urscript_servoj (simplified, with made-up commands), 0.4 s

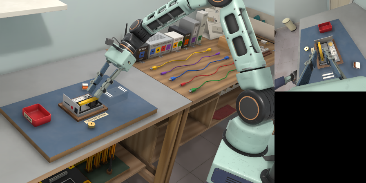R joints 32 37 18 99 44 53 62, 581 18 108, 24 65 -72, 94 -34 0, 28. Torso joints 286. Camera 83 977 757, 29 -81 -50, -90 -41 15
servoj([0.5568, 0.6498, 0.3069, 1.7257, 0.7681, 0.9171, 1.0875])
rq_move(203)
set_torso([0.286])

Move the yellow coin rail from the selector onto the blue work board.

servoj([0.5579, 0.6719, 0.3081, 1.7305, 0.7739, 0.8972, 1.0660])
